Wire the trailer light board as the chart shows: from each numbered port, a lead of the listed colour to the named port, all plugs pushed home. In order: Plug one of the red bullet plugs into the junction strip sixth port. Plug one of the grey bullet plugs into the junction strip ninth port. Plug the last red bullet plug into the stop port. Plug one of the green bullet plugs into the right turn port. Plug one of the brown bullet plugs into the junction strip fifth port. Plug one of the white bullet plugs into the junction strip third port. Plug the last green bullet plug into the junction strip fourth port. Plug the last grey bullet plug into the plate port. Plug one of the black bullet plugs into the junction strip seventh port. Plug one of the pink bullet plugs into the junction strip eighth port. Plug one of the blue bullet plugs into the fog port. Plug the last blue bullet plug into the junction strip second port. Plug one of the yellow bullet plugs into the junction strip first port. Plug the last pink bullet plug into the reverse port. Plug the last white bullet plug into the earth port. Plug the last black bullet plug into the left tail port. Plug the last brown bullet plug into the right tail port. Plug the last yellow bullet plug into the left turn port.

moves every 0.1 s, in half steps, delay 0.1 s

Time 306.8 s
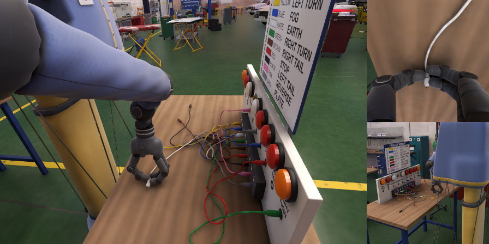C532 R457634371497598479599500487002t500485659i515505659m485513660e449501294

R497470504i500498499
R497466504i500498499
R499466503e499472494
R499472503e505468497
R499482503e504476498
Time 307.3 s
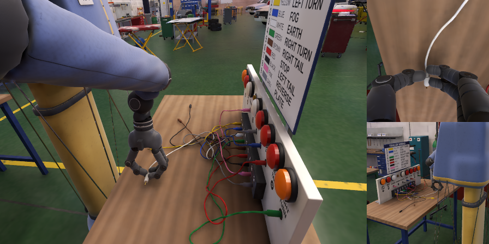C532 R457626371497598479599500487002t500485659i515505659m485513661e450497293

hold
hold
hold
R507484510
R519472519500498500500e493516499
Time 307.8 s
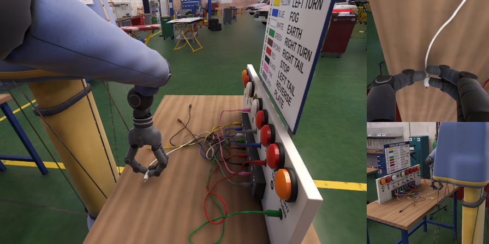C532 R457624371497598479599500487002t500485659i515505659m485513661e451494294

R544460540500490500500e523512517
R567456557498476501500e567492541
R588452571497458499500t500506497i500497499m500494498e592474558
R593458577497442499500t500505497i500498499m500495498e586476559
R594460574497434499500e573472552
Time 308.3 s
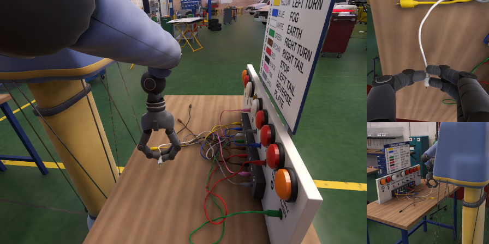C532 R472615382501598478600500504002t500485659i515505660m485513661e465492302

R595464572499434498500t500506496i500497498m500494497
R594468570500434500500t500507496i500496498
R598470568499434498500m500493497
R601472566499434498500t500508495m500492496e531482529
R605476564501434497500t500509495i500495497e524474524
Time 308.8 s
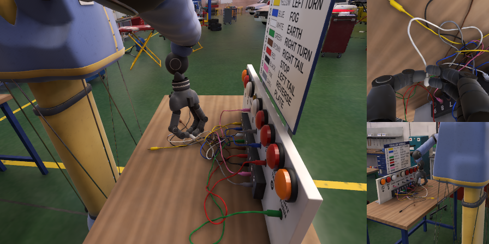C532 R498607400513597482580501561002t500484660i515505659m485512661e482487317

R607480561501434497500e527450524
R604484555501438497500e522456520
R603490545501448497500e512482514
R598496534501458497500e507498510
R578502519501476497500
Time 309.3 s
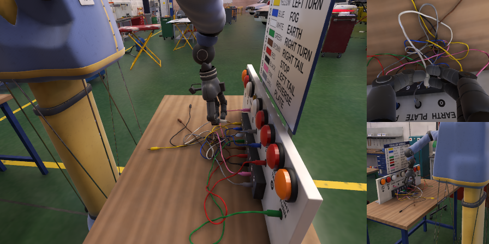C532 R527603416521597491535501594001t500485660i515505659m485512661e491478326

R555506509502490499500
R531506504502498499500
R516502500t500508495i500496498
Rt500506497i500498499m500494498
Rt500505497m500495498
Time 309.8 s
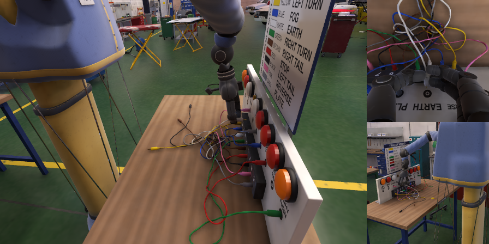C532 R541604418522597494524500597001t500485660i515505659m485512661e493478328

hold
hold
hold
R504498503499500498500
R510498502500500496500
R514496501
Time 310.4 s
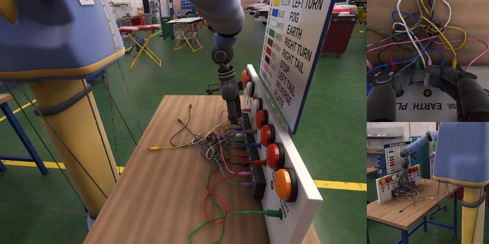C532 R541604418523597494524500597002t500484660i515505660m485512661e493479328

R514496501499500498500
R513496502
R510498502
R509500500
R507500501
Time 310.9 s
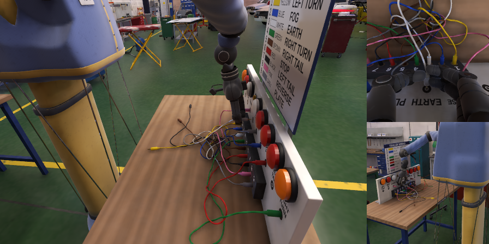C532 R545604418525597494524500597002t500484660i515505660m485512661e493479329

R507498501
R505498502
R503498501
hold
hold
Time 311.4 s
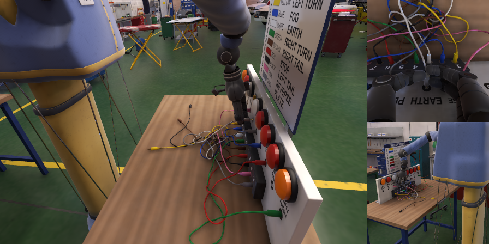C532 R547605417525597494524500597002t500484660i515505660m485512661e493479329

hold
R501496502t500508496i500496498m500493497
R505496502t500511493i500494496m500490495
Rt500512492i500492495m500489494
R504498503t500514491i500491495m500487493
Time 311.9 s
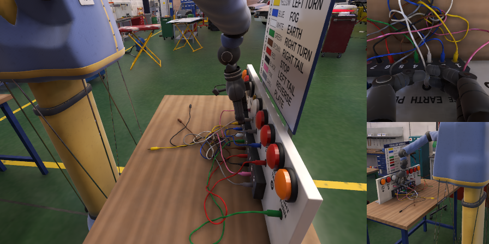C532 R548604417525597494524500597001t500485660i515504659m485512661e493479329

R503498501t500516489i500490494m500486492
R503498501t500518488i500489493m500484491
R505498502t500520486i500487492m500483490
R509498500t500522484i500486491m500481489
R512498501
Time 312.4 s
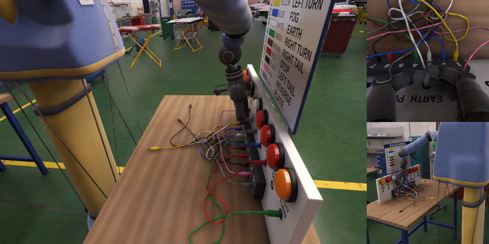C532 R549604417525597494524500597000t500485660i515502659m485512660e493479329

R516498500
R518498500
R515498499e501496502
R516498500
Rt500522484m500481490
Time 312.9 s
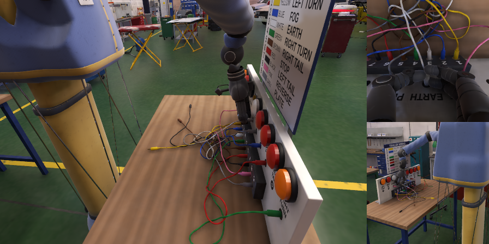C532 R550604417525597494524500597000t500484660i515501659m485512660e494479330

R512498501t500516489i500495495m500488493
R507498501t500503496i500509499m500500498
R505498502t500494500i500515501m500508500
R504498503t500492500i500519502m500509501
R500496504t500492500i500515502m500510501
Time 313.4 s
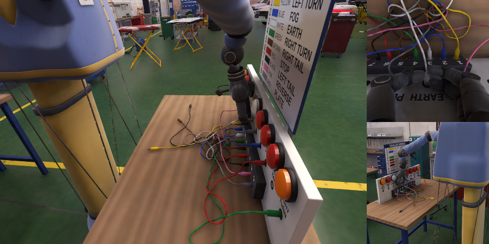C532 R550605416525597494523500597009t500482659i515512659m485514659e494479330

R497492506t500496499i500507501m500509501
R490486507t500500499i500501500
R484484508
R481480508
R480478506
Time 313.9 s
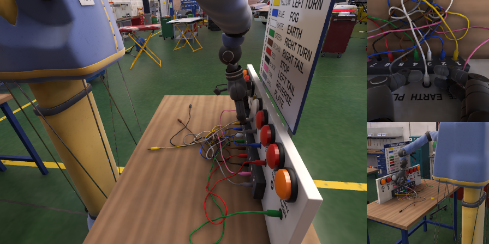C532 R548603417525597494523500597023t500477659i515521660m485524660e493478329

R484482504m500498500
R488490504m500497500
Rm500497500
R496496502m500498500
hold
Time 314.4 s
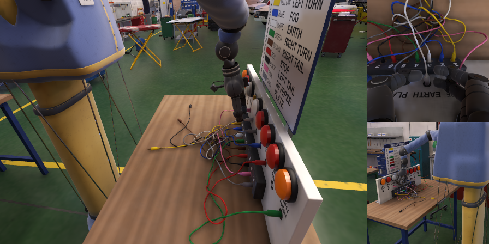C532 R546601417525597494524500597022t500477659i515521660m485522660e493477328

hold
hold
R494496506
R487496509
R474496523
R461496541500496500500e513500516
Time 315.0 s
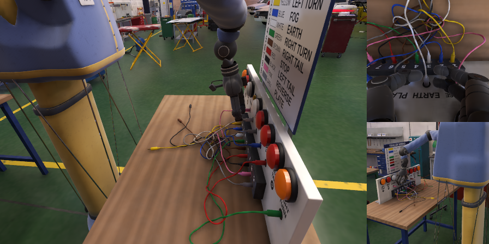C532 R544600418525597494524500597021t500477659i515521660m485521660e493476329

R446502569500480500500e520504530
R436508593498462501500
R434514606499446503500
R438516610499434503500
R440516609501428502500e523524542
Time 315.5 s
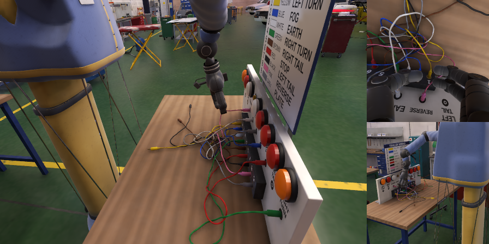C532 R529603440525597501493501600021t500477659i515521660m485521660e499479338

R441518611501426502500e525522548
R446520611501428502500e526524554
R447522612501428502500e527528563
R447524612501428502500e527530567
R447526612499428503500e530528573
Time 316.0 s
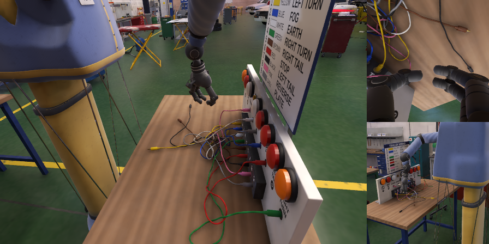C532 R515609469517597515432501573021t500477659i515521660m485521660e508484354

R449526613500428500500e528528582
R449528613500428500500e527526590
R451532612500434500500e525528598
R452532610500442500500e521530602
R459532592500462500500e513534588
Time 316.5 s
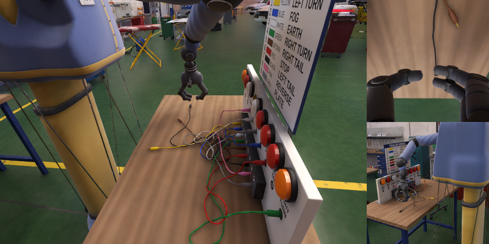C532 R501617499505598521402501518021t500477659i515521660m485521660e516491380

R470530571500482500500e507530569
R481524540
R490514519
hold
R499500503
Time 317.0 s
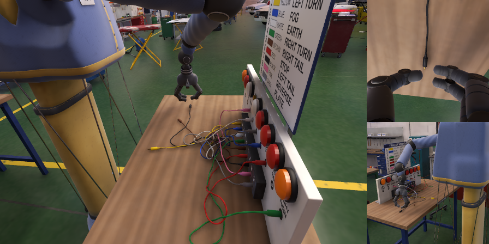C532 R496623512501598521400500505021t500477659i515521660m485521660e519498397

hold
hold
R500504496
R501510486500502500500
R504524478500504500500
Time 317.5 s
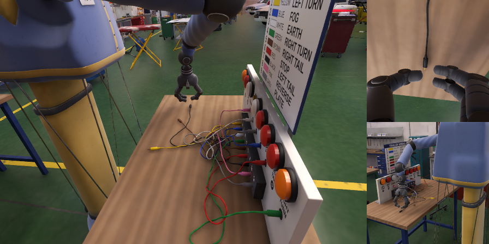C532 R496625510502598522400500506021t500477659i515521660m485521660e518498395

R504536473500506500500
R502542478
R502536490500502500500
R499524498
R498512501
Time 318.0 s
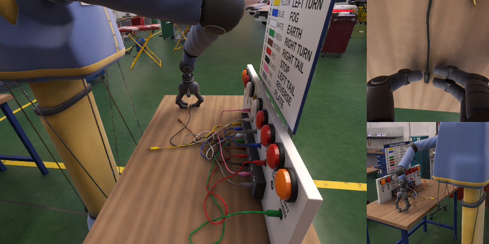C532 R497634506502598522400500509021t500477659i515521660m485521660e516504391

R499506503
hold
hold
Ri500501502
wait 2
Rt500505500i500497502m500495500
Ri500496501
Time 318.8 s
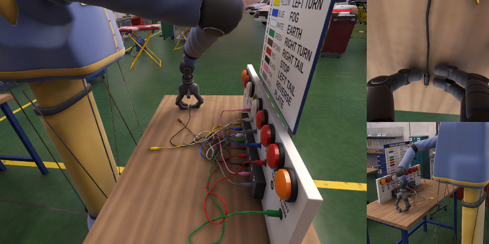C532 R497635506502598522400500509021t500477659i515521659m485521660e516506391

Rm500495500
Rt500503500i500496501m500495500
Rt500503500i500496501m500495500
Rt500503500m500495500
Rt500504500i500497502m500495500
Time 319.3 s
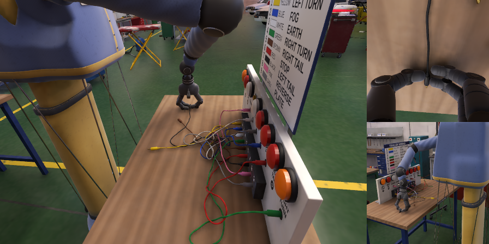C532 R497635506502598522400500509008t500483659i515515659m485514660e516506391

Rt500499500i500497502m500500499
R498502501i500496501m500500499
Ri500496501
Ri500496501
Rt500503498i500500501m500498499
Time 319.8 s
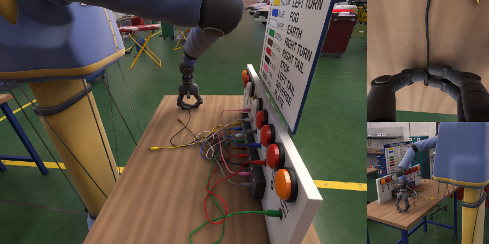C532 R497635506502598522400500509005t500483659i515509659m485513660e516506391

Rt500505498i500500499m500496499
Rt500506497i500500499m500496498
R499498503i500499499
R498492501m500495498
R498484501t500506497i500498499
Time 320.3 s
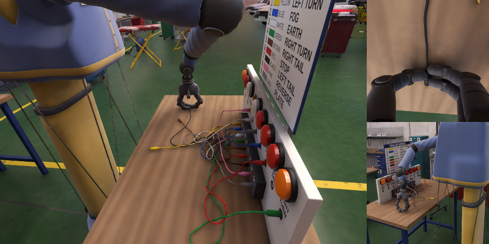C532 R497635506502598522400500509004t500485658i515509659m485513660e516506391

R499476503t500504498i500499500m500496498
R499470503e504476500
R497466504m500496498e506470499
R496468502e504476495
R498474501
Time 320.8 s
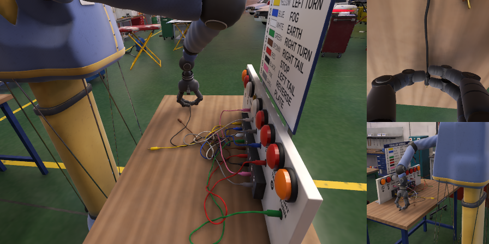C532 R497629506502598522400500509004t500485658i515509659m485513660e517501391

R498482501
hold
hold
R499498503
R499498503
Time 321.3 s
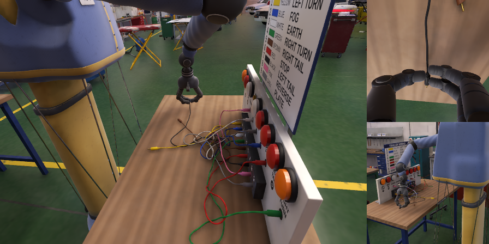C532 R497625506502598522400500509004t500485658i515509659m485513660e517498390

R504492498
R510478488
R524464469500514500500
R542456448500538500500
R555454434502556499500
